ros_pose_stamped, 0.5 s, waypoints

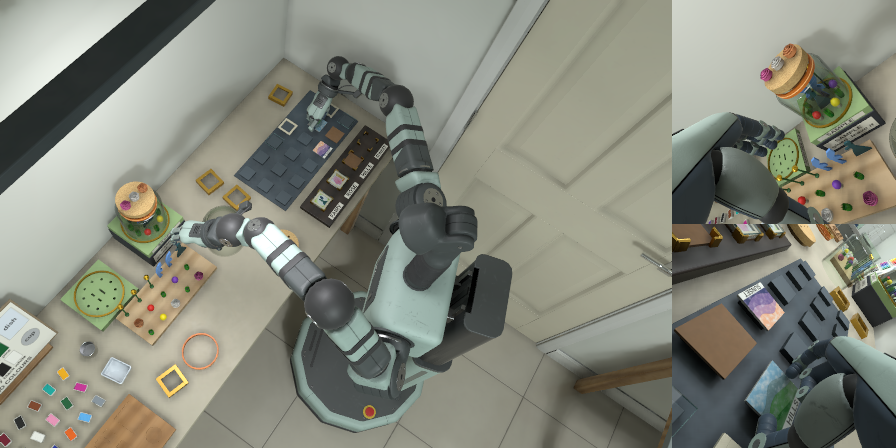R 413 -548 13, -1 1 -100, 31 95 0, 26, tips 14 13 91, 14 65 91, 5 37 56, -8 34 50. L 561 37 267, 0 0 -100, -100 0 0, 81, tips 13 10 103, 18 -89 104, 3 -89 105, -11 -90 102. Base. Camera 278 449 1526, -1 -41 -91, -95 -28 14
right_pose: {position: {x: 0.4128, y: -0.5481, z: 0.0127}, orientation: {x: -0.156, y: -0.988, z: -0.003, w: 0.004}}
right_gripper: {position: 0.0257}
right_thumb: {thumb_x: 0.0135, thumb_y: 0.0127, thumb_z: 0.0909}
right_index: {index_x: 0.0138, index_y: 0.0654, index_z: 0.0914}
right_middle: {middle_x: 0.0052, middle_y: 0.0366, middle_z: 0.0565}
right_ring: {ring_x: -0.0082, ring_y: 0.0339, ring_z: 0.0504}
left_pose: {position: {x: 0.5611, y: 0.0365, z: 0.2667}, orientation: {x: -0.707, y: 0.707, z: 0.001, w: 0.000}}
left_gripper: {position: 0.0806}
left_thumb: {thumb_x: 0.0126, thumb_y: 0.0103, thumb_z: 0.1033}
left_index: {index_x: 0.0178, index_y: -0.0890, index_z: 0.1043}
left_middle: {middle_x: 0.0034, middle_y: -0.0895, middle_z: 0.1053}
left_ring: {ring_x: -0.0106, ring_y: -0.0901, ring_z: 0.1021}
base: {forward: 0.0000, left: 0.0000, turn_left: 0.000}

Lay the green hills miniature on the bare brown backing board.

right_pose: {position: {x: 0.4065, y: -0.5431, z: 0.0396}, orientation: {x: -0.228, y: -0.974, z: -0.004, w: 0.005}}
right_gripper: {position: 0.0108}
right_thumb: {thumb_x: 0.0135, thumb_y: 0.0168, thumb_z: 0.0898}
right_index: {index_x: 0.0145, index_y: 0.0600, index_z: 0.0897}
right_middle: {middle_x: 0.0052, middle_y: 0.0366, middle_z: 0.0547}
right_ring: {ring_x: -0.0082, ring_y: 0.0349, ring_z: 0.0486}
left_pose: {position: {x: 0.5612, y: 0.0364, z: 0.2666}, orientation: {x: -0.707, y: 0.707, z: 0.002, w: 0.000}}
